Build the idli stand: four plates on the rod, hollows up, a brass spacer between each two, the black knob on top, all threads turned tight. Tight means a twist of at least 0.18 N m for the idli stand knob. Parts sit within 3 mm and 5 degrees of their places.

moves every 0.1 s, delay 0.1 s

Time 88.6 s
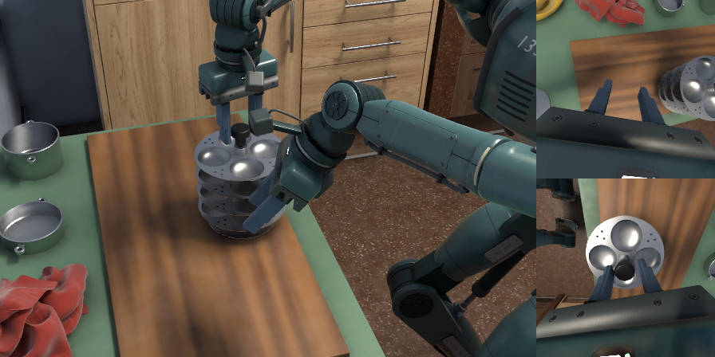C537 R489666494500600500419500441040e533616555 L496667444444583507513501599044e578613387

R500500500500443500500
R500500500500443500500
R500500500500444500500
R500500500500446500500
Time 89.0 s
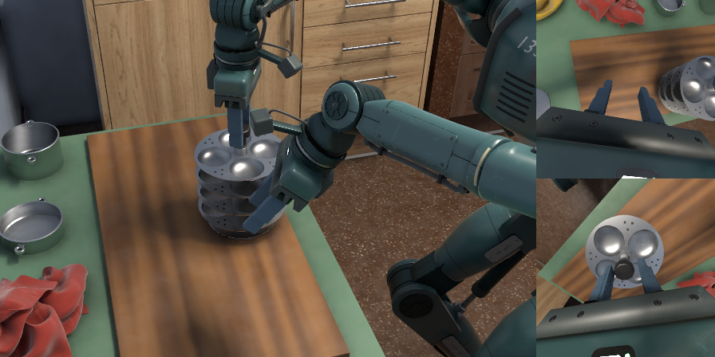C537 R489666494500600500489500401040e533617555 L496667444444583507513501599044e578614387

R500500500500455500500
R500500500500469500460
R500500500500494500500
R500500500500519500500
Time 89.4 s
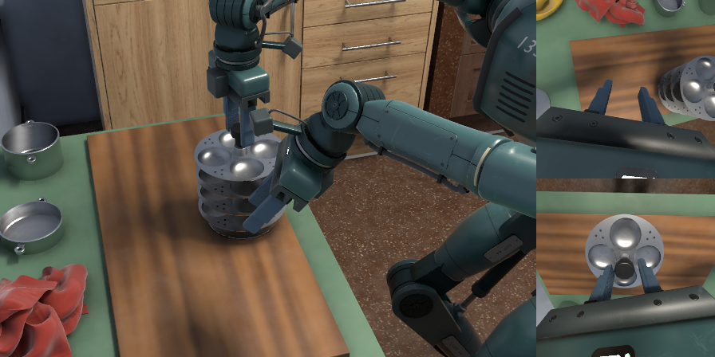C537 R489666494500600500548500412040e532619555 L496667444444583507513501599044e578614387

R501500499500540500500
R501500499500553500500
R501501499500559500500
R501501498500560500500e502493499
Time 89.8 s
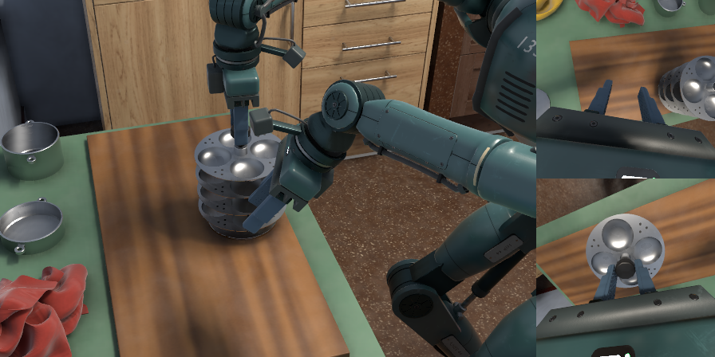C537 R489666494499600500505500400030e532618555 L496667444444583507513501599044e578614387

R501501498500560499500
R501501498500560499500
R500501498500560500500
R499501499500560500500
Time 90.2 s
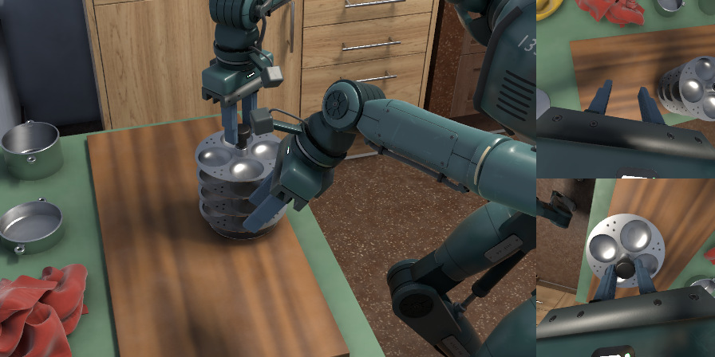C537 R489666494500600500426500432030e533616555 L496667444444583507513501599044e578613387

R499501499500560500500
R499501499500560500500
R499501500500560500500
R498501501500560500500e503492499
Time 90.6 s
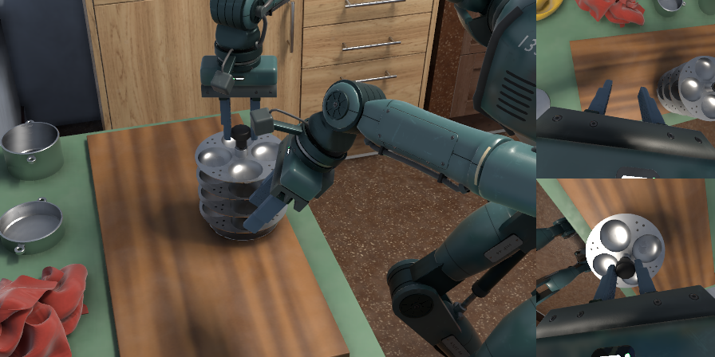C537 R490666494500600500401500513030e533614554 L496667444444583507513501599044e578613386

R498501502500561500500
R498501501500561500500
R498501502500560500500
R498501502500560500500
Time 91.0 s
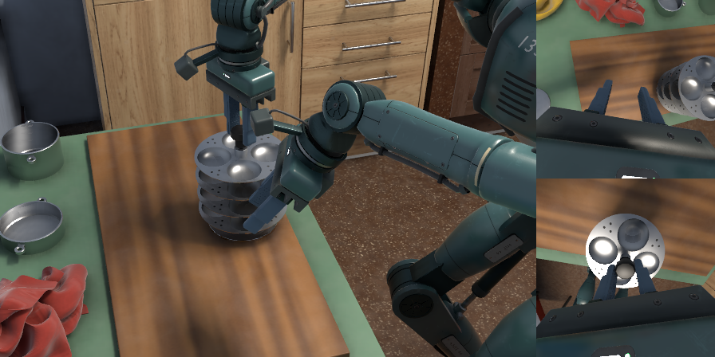C537 R490666493500600499446500584030e534611554 L496667444444583507513501599044e578613386

R498502502501561500500
R498502502501561499500
R499502503500560499500
R500501502500560500500e504491498
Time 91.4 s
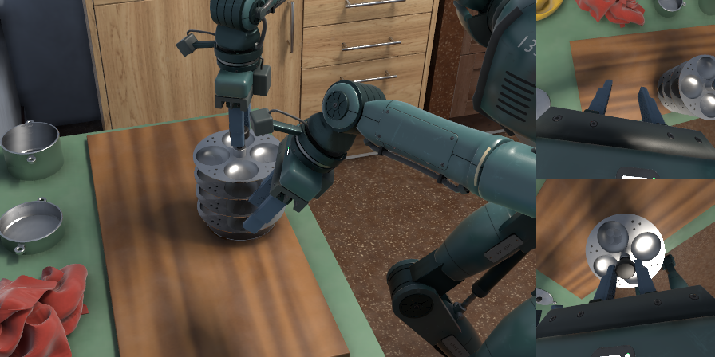C537 R489666493500600500531500595030e535609552 L496667444444583507513501599044e578613386

R500502502500560500500
R500502502501560500500
R501502501500560500500
R501502501500558499500
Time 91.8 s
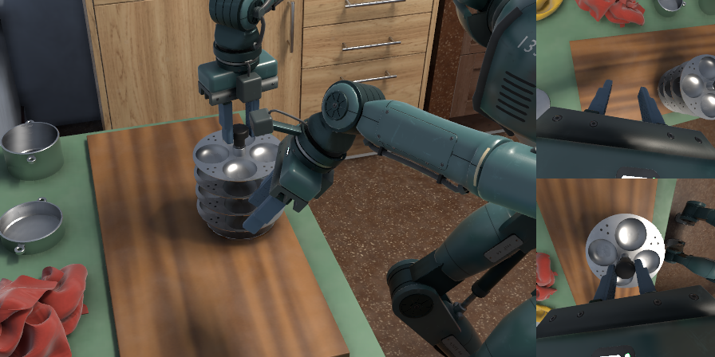C537 R489666494499600500593501538030e537606551 L496667444444583507513501599044e578613387

R501502500500548499500
R502502500500535499500
R502502500500519500500
hold
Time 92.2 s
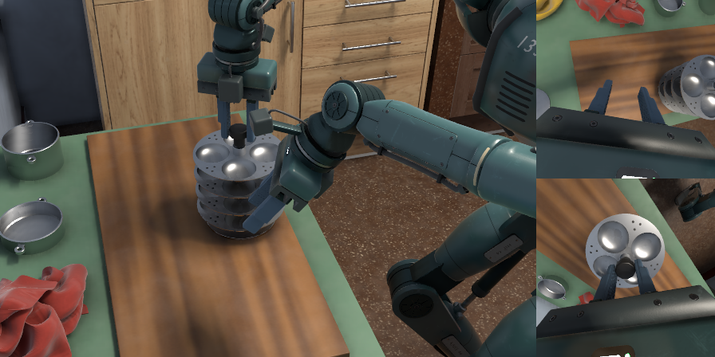C537 R489666494499600499595501469030e538604550 L496667444444583507513501599044e578613387

R502502500500501499500
hold
hold
R500500500500500500500
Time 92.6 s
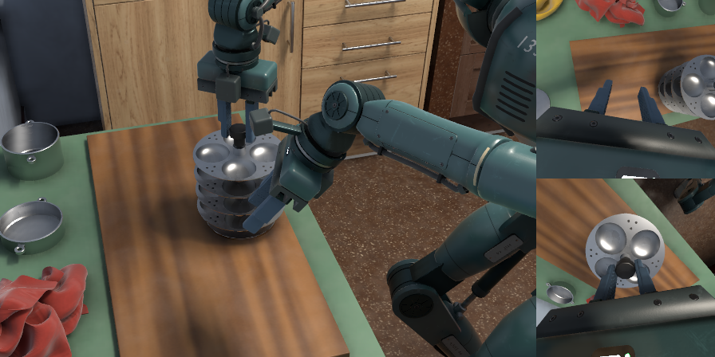C537 R489666494499600499593500463030e538603550 L496667444444583507513501599044e578613387

hold
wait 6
R500500500500498500510
R501501500500488500500
R502501500500475500500
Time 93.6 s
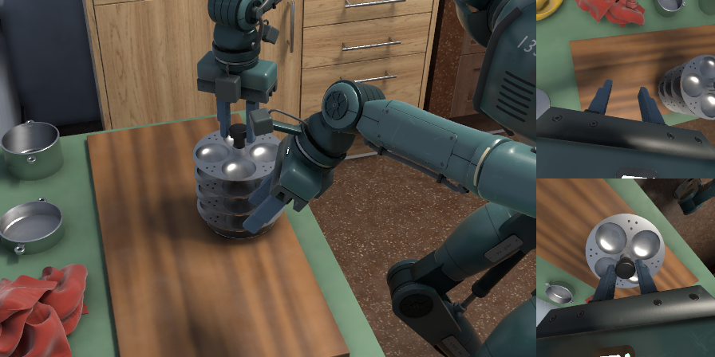C537 R489666494499600499594500466037e538604550 L496667444444583507513501599044e578613387

R502501500500459500500
R500501500500447500500
R500500500500442500500
R500500500500441500500
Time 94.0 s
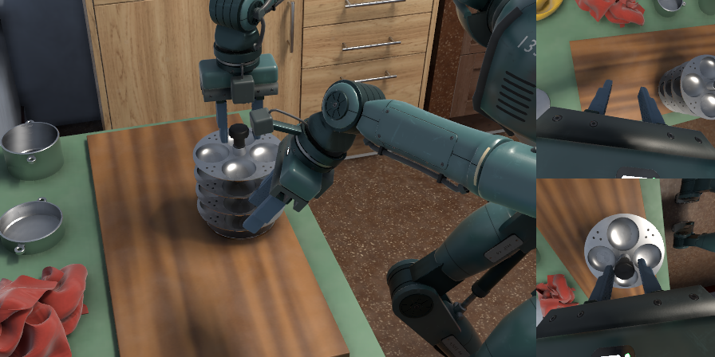C537 R489666494500600499596500529040e537606552 L496667444444583507513501599044e578613387

R500500500500441500500
R500500500500441500500
R500500500500441501500
R500500500500440501500
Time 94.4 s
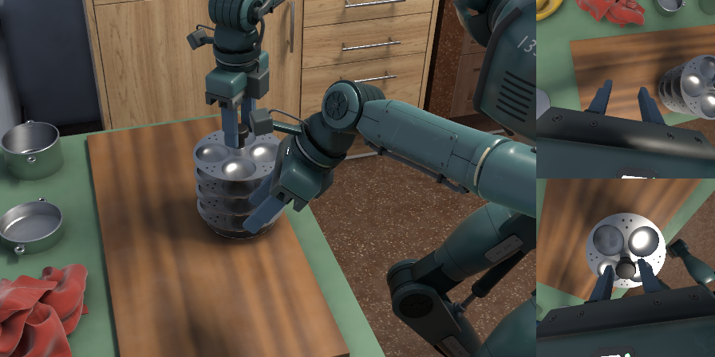C537 R489666494500600500539500592040e535609553 L496667444444583507513501599044e578613387

R500500499500440500500
R500500500500441500500e498504500
R500500500500441500500
R500500500500441500500
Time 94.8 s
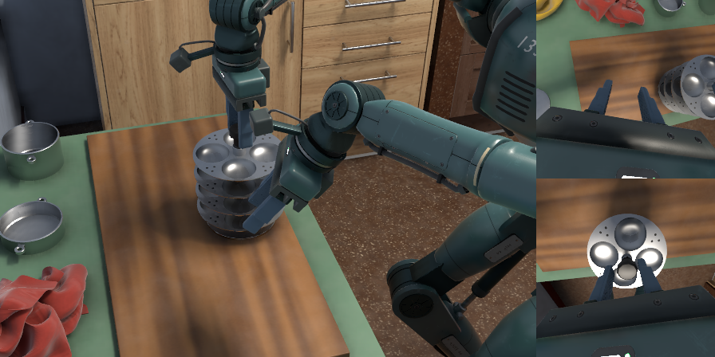C537 R489666494500600500455500589040e534612554 L496667444444583507513501599044e578613387

R500500500500441500500
R500500500500441500500
R500500500499440500500
R500500500499440500500
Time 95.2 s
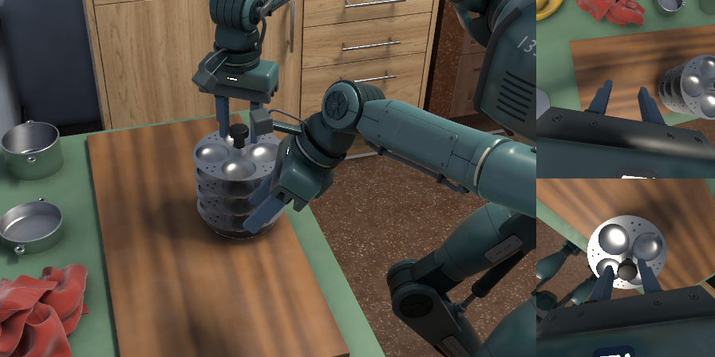C537 R489666494500600500403500523040e533614554 L496667444444583507513501599044e578613387

R500500500500441500500
R500500500500441500500
R500500499500441500500e500501499
R500500500500441501500
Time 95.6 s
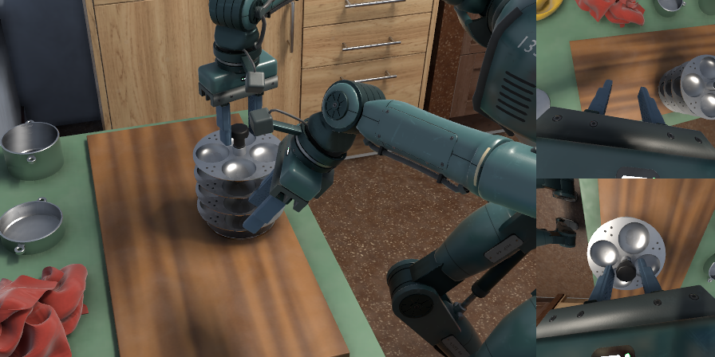C537 R489666494500600500414500449040e533617555 L496667444444583507513501599044e578613387

R500499500500440501500
R500500501500440500500
R500500500500441500500 L500500500
R500501500500443500500
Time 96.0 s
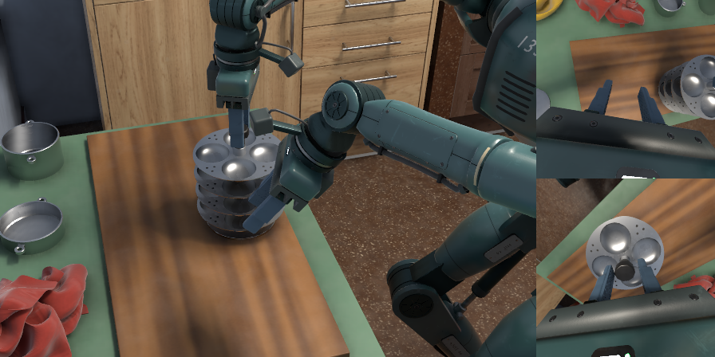C537 R489666494500600500495500400040e532618555 L496667444444583507513501599044e578613387

R500500499500453500500
R500500500500468500460
R500500500500493500500
R500500500500519500500
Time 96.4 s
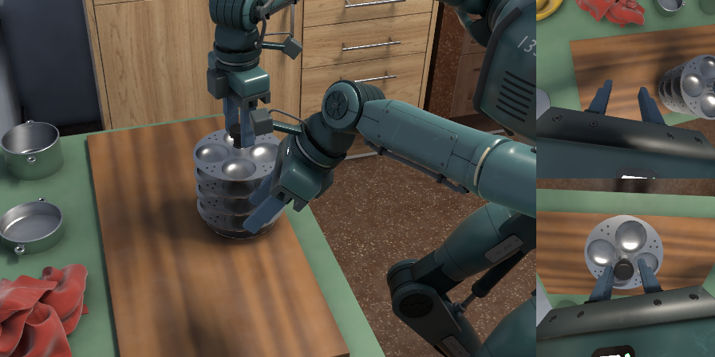C537 R489666494500600500551500414037e532619555 L496667444444583507513501599044e578613386

R501500499500540500500
R502500498500553500500
R502500498500559500500
R501500498500561499500e503492498
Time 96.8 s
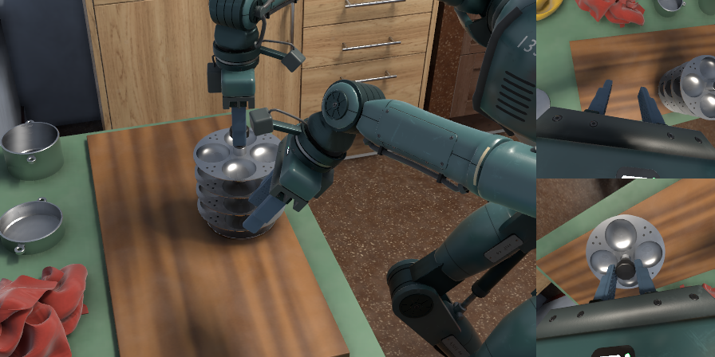C537 R489666494499600500493500400030e532619555 L496667444444583507513501599044e578613387

R500500498500561500500
R500500499500561500500
R499500500500561500500
R499500499500561500500
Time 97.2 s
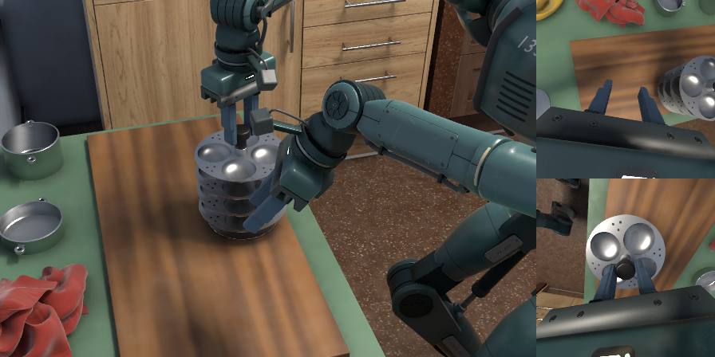C537 R489666494500600500419499442030e533616555 L496667444444583507513501599044e578613386

R499500499500560500500
R499500500500560500500
R499501500500561500500
R499501500500561499500
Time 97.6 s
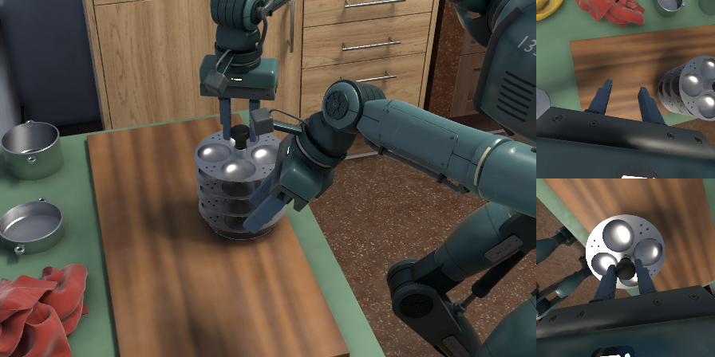C537 R489666494499600500401499514030e533614555 L496667444444583507513501599044e578613386

R499501500500561499500
R499501500500561500500
R499501500500561500500e504492499
R499501500500561500500
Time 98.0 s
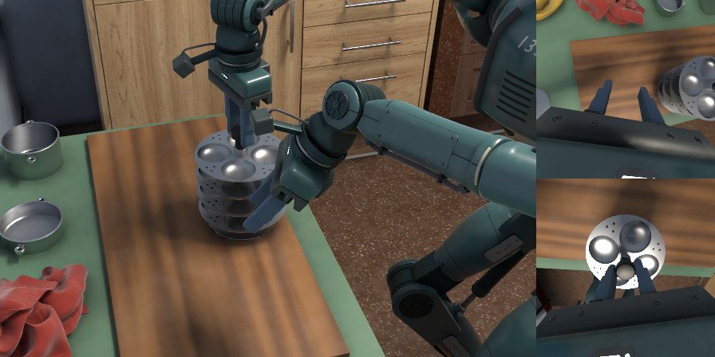C537 R489666494500600500457500590030e534613554 L496667444444583507513501599044e578613386

R499501500500560500500
R499501501500560500500
R499501501500560500500
R499501501500560500500
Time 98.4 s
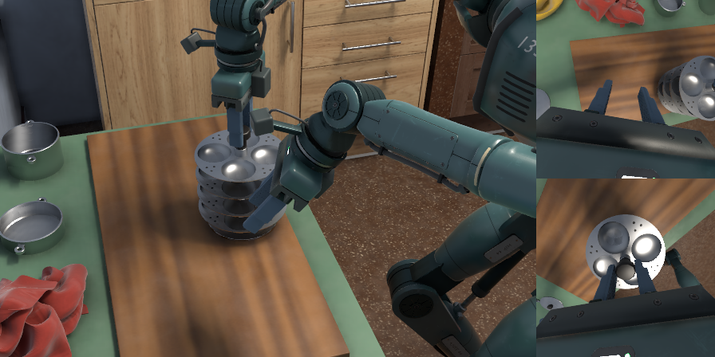C537 R489666494500600500543500591030e535610553 L496667444444583507513501599044e578614386

R499501501500560500500
R499501501500559500500
R499501501500559500500
R499501501500558500500e505490495
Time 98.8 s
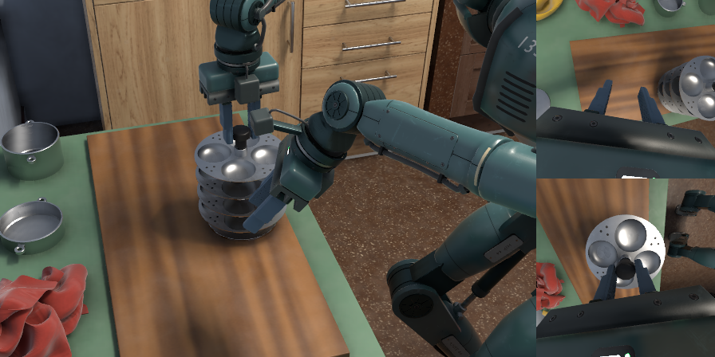C537 R489666494500600500597500526030e536607552 L496667444444583507513501599044e578614386

R499501501500548500500
R499501501501535500500
R499501501501519500500
hold
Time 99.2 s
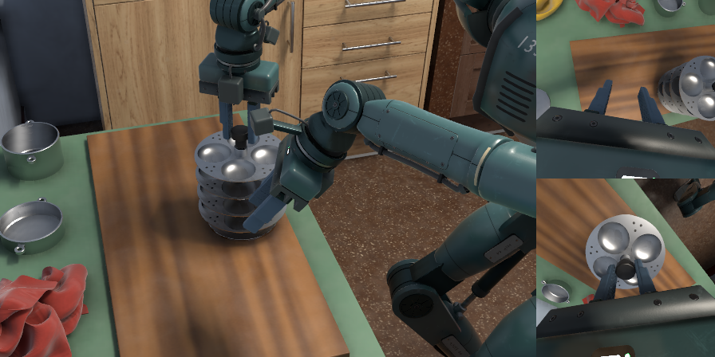C537 R489666494500600500593500464030e538604550 L496667444444583507513501599044e578613386

hold
R499501501500487500510
R499501501500473500500
R500501501500458500500
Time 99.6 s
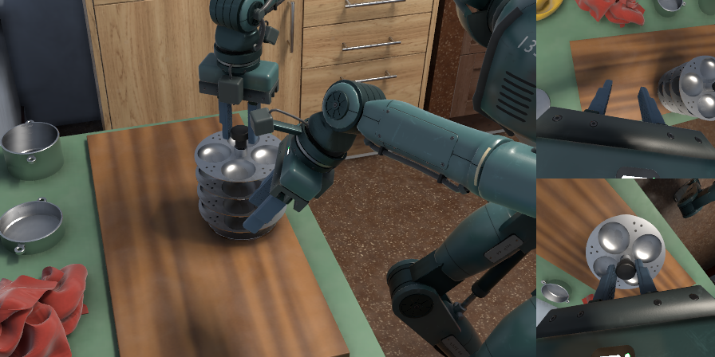C537 R489666494500600500596500473036e538604550 L496667444444583507513501599044e578613386

R500500500500447500500
R500499500500442500500
R500500500500441500500
R500500500500440500500
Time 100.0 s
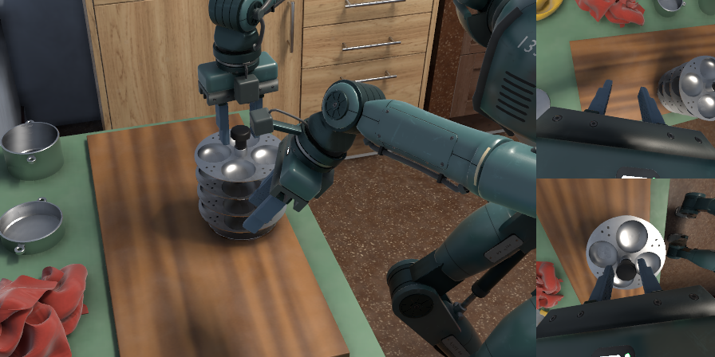C537 R489666494500600500588500548040e537607552 L496667444444583507513501599044e578613387

R500500500500440500500
R500500500500440500500
R500500500499440500500
R500500499499441500500
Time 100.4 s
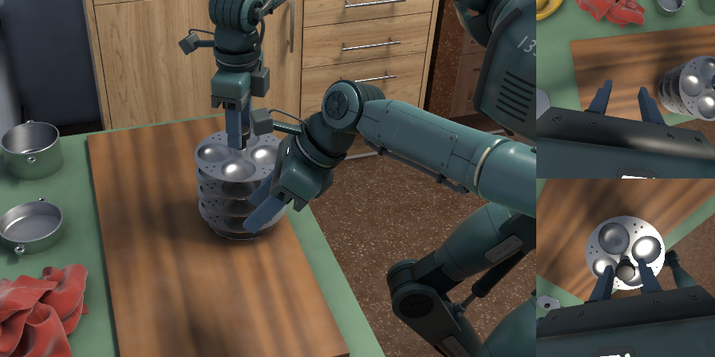C537 R489666494500600500519500598040e535610553 L496667444444583507513501599044e578613386

R500500500500441501500
R500500500500440501500e499502501
R500500500500440500500
R500500500500441500500
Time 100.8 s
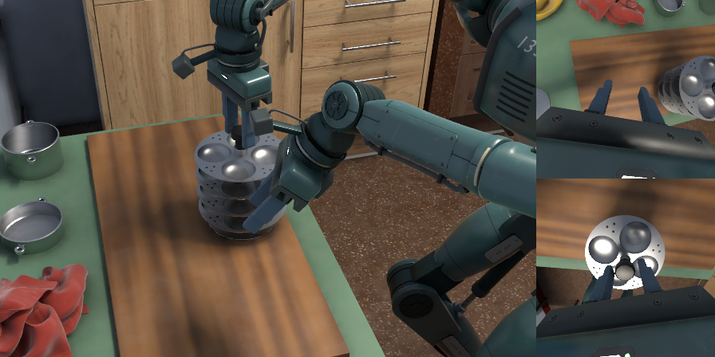C537 R489666494500600500436500577040e534613554 L496667444444583507513501599044e578614386

R500500500500441500500
R500500500500440500500
R500500500500440500500
R500500500500441500500
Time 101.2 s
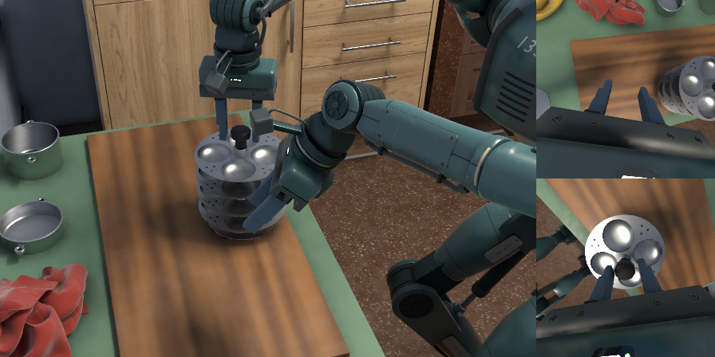C537 R489666494500600500401500512040e533615554 L496667444444583507513501599044e578614386

R500500500500441500500
R500500500500440500500
R500500500500440500500
R500500500500441500500
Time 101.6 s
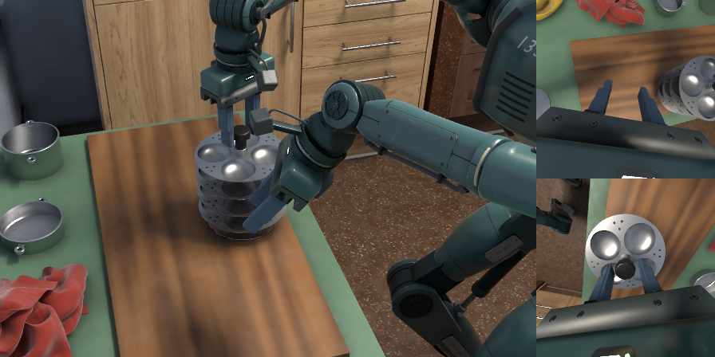C537 R489666494500600500436500424040e533617555 L496667444444583507513501599044e578614386

R500500500500441500500e500501500
R500500500500440500500
R500500499500442500500
R500500499500453500500
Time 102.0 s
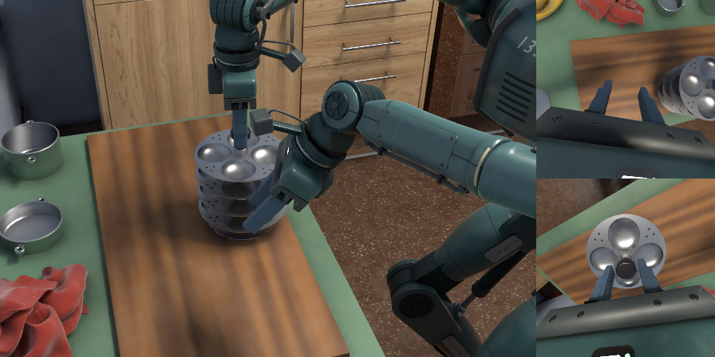C537 R489666494500600500517500401040e532618555 L496667444444583507513501599044e578614386

R500500500500468500460
R500500500500493500500
R500500500500518500500
R500500501500540500500
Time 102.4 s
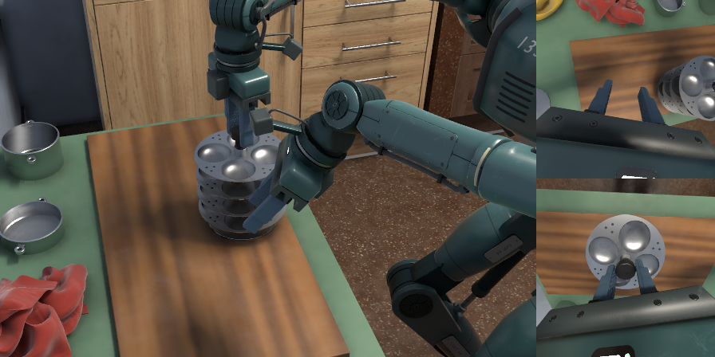C537 R489666494500600500546500411031e532620555 L496667444444583507513501599044e578614386

R500500501500553500500
R500500501500559500500
R500500500500560500500
R500500500500560500500e501493498
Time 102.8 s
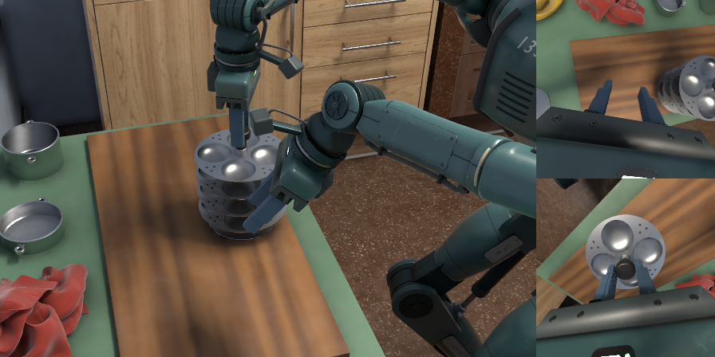C537 R489666494500600500471499404030e532619555 L496667444444583507513501599044e578614386

R500500500500559500500
R500500500500559499500
R499500500500560499500
R499500500500560500500
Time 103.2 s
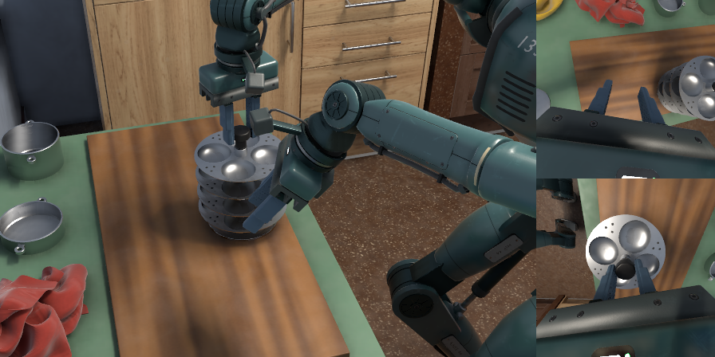C537 R489666494500600500408499460030e533616555 L496667444444583507513501599044e578613387

R500501500500560500500
R500501500500560499500
R499501500500560499500e503493497
R499501500500559499500
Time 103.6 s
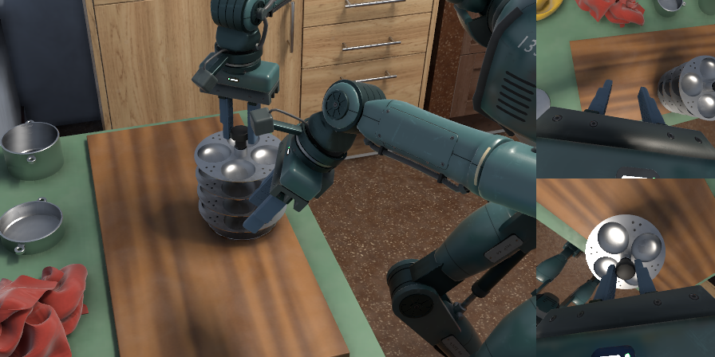C537 R489667494499600500411500545030e533615555 L496667444444583507513501599044e578613386

R499501500500559500500
R499501500500560500500
R499501501500560500500
R499501501500560500500
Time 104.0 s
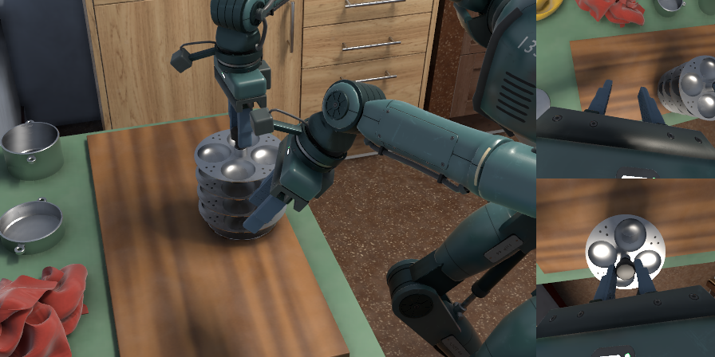C537 R489667494500600500478500597030e534612554 L496667444444583507513501599044e578614386

R499501501500560500500
R499501501500560500500
R499501501500559500500
R499501501500559500500
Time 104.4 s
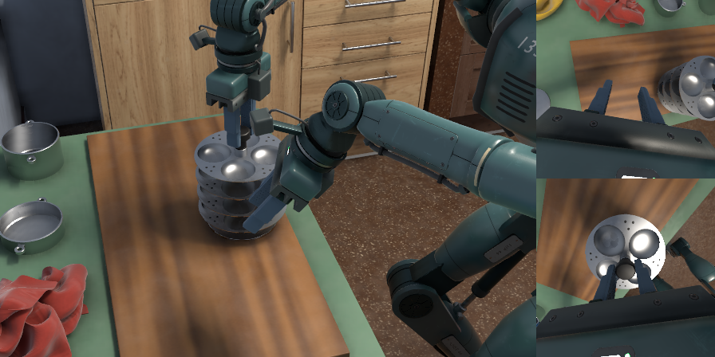C537 R489667494500600500552500586030e535610553 L496667444444583507513501599044e578614386

R499501501500560500500e504490496
R499501502500560500500
R499501502500558500500
R499501502501548500500
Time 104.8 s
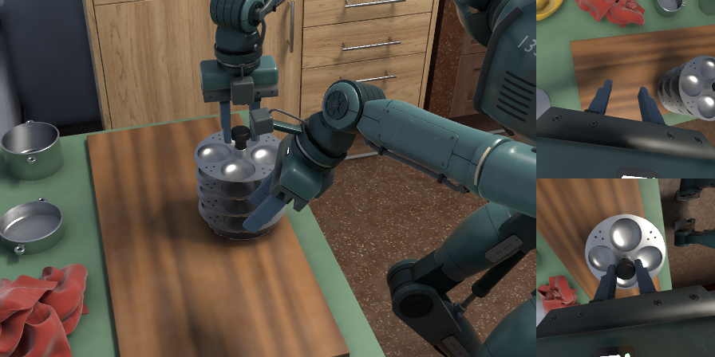C537 R489666493500600499600500505030e537606552 L496667444444583507513501599044e578613387

R499501502501534500500
R499501502501519500500
hold
hold
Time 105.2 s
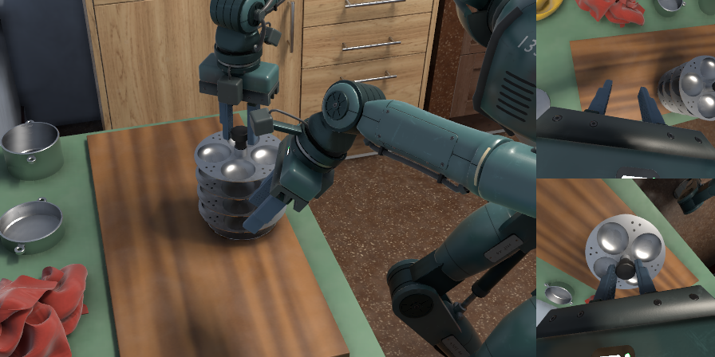C537 R489666493499600499593500463030e538604550 L496667444444583507513501599044e578613386

hold
R500501502500488500510
R500501502500473500500
R500501501500458500500
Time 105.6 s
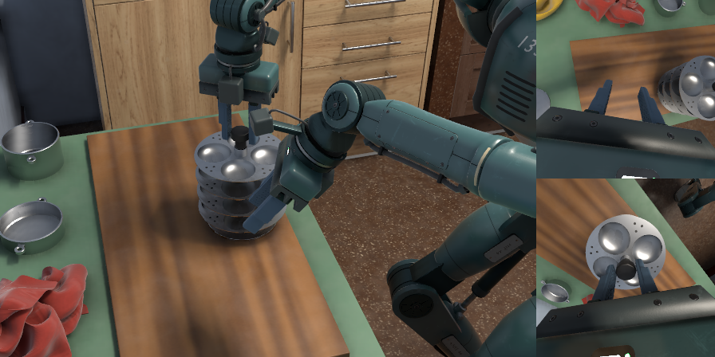C537 R489667494499600499596500473038e538604551 L496667444444583507513501599044e578613386

R500500499501447500500
R500500499500442500500
R500500500500442500500
R500500501500442500500
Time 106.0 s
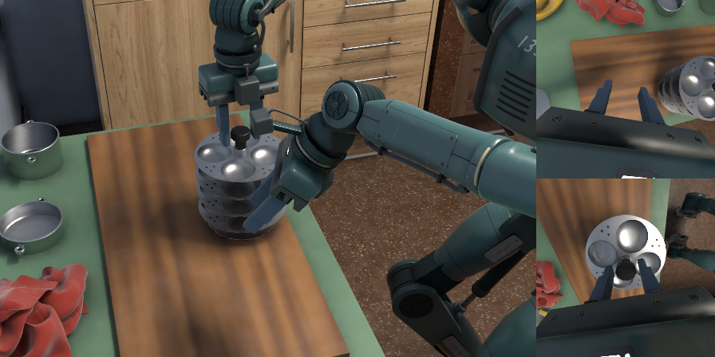C537 R489667494500600499588500548040e536607552 L496667444444583507513501599044e578613386

R500500500500441500500
R500500500500441500500
R500500500500441501500
R500500500500441501500e499503502
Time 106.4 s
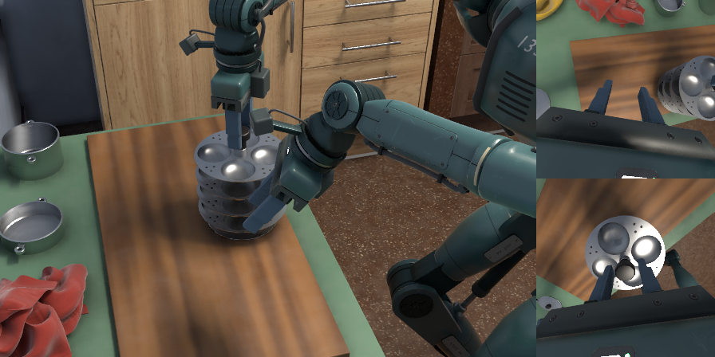C537 R489667494500600500520500598040e535611553 L496667444444583507513501599044e578613386

R500500500500441500500
R500500500500441500500
R500500500500441500500
R500500500500442500500
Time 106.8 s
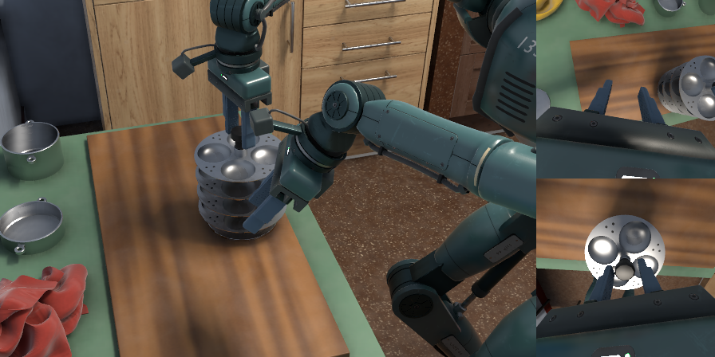C537 R489667494499600500438500579040e534613554 L496667444444583507513501599044e578614386

R500500500500442500500
R500500500500441500500
R500500500500441500500
R500500500500441500500
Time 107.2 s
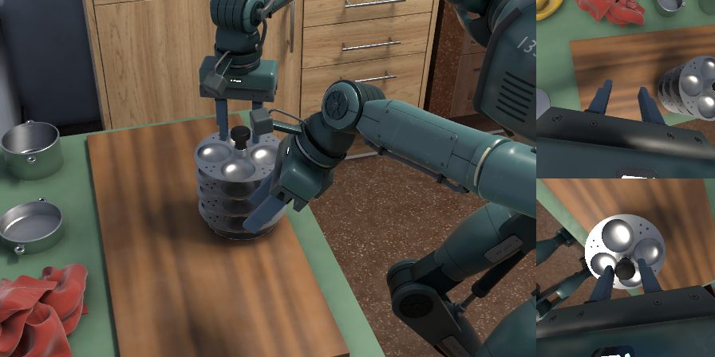C537 R489667494500600500400500504040e533615555 L496667444444583507513501599044e578614386

R499500500500441500500e499502499
R500500499500441500500
R500500499500441500500
R500500500500441500500
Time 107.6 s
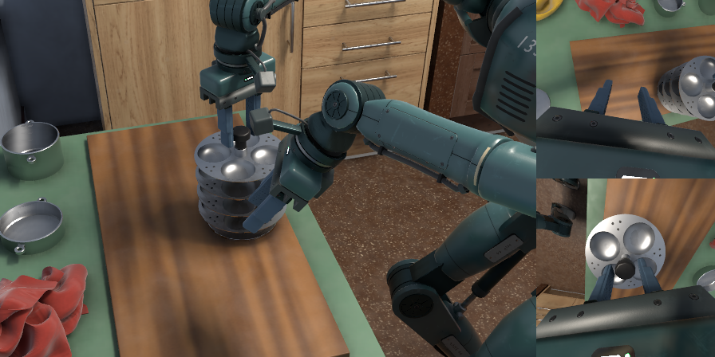C537 R489667494500600500432500427040e533617555 L496667444444583507513501599044e578613387

R500500500500444500500
R500500500500454500500
R500500500500468500460
R500500500500493500500
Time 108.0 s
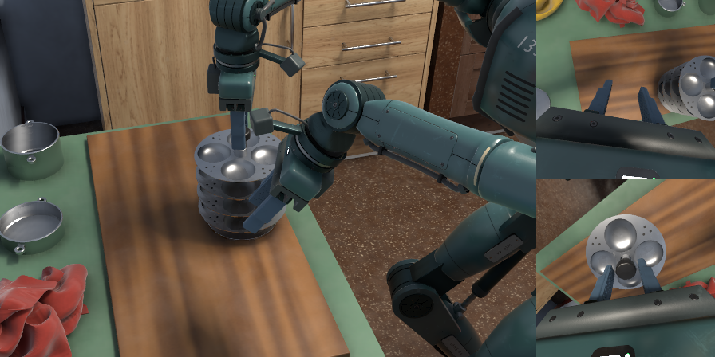C537 R489667494500600500499500400040e532619555 L496667444444583507513501599044e578613386

R500500500500517500500
R500500501500538500500
R500500501500550500500
R500500500500556500500e502493499
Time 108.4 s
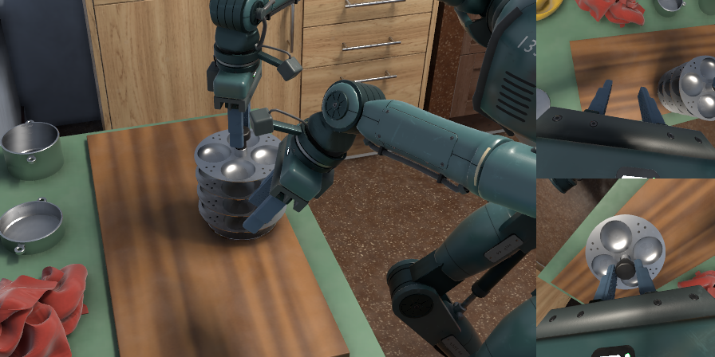C537 R489667494500600500468499405030e532619555 L496667444444583507513501599044e578613386

R500500500500557500500
R500500500500557499500
R500500500500556499500
R500500500500556500500
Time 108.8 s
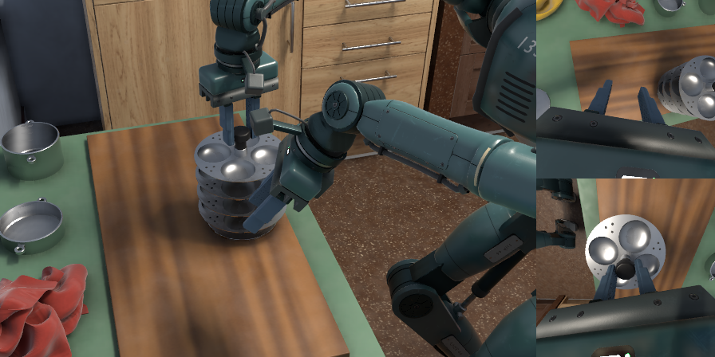C537 R489667494500600499408499460030e533617555 L496667444444583507513501599044e578614387

R500500500500557500500
R499500500500557499500
R499501500500556499500
R499501500500557499500
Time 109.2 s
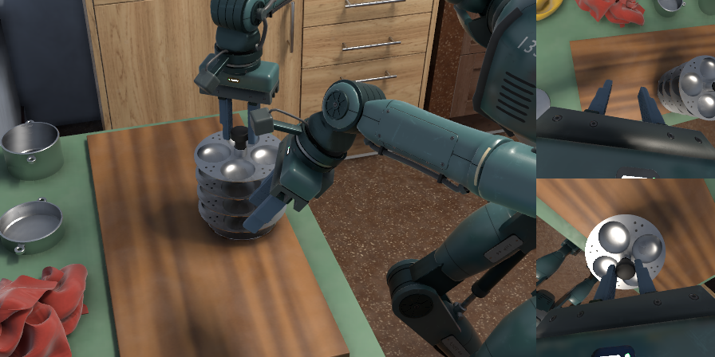C537 R489667494499600500409500540030e533615555 L496667444444583507513501599044e578614386

R500501500500557499500
R499501501500557499500e503492498
R499501501500556500500
R499501501500557500500
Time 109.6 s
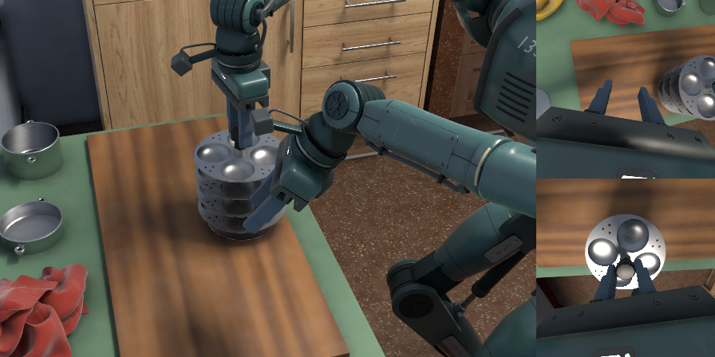C537 R489667494500600500468500595030e534612554 L496667444444583507513501599044e578614386

R500501501500557500500
R500502501500557500500
R500503501500556499500
R500504502500556499500
